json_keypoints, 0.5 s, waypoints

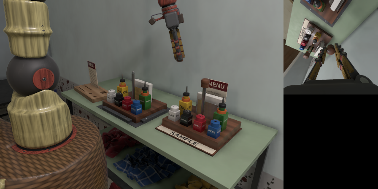R 600 -174 271, 10 -25 -96, 90 44 -2, 30. Base. Camera -282 -546 460, 78 50 -37, 54 -84 1
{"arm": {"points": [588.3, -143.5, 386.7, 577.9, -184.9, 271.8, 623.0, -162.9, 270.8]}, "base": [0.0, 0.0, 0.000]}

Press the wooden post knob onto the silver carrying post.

{"arm": {"points": [520.3, 14.7, 380.8, 505.3, -23.1, 266.1, 545.5, -16.2, 265.8]}}
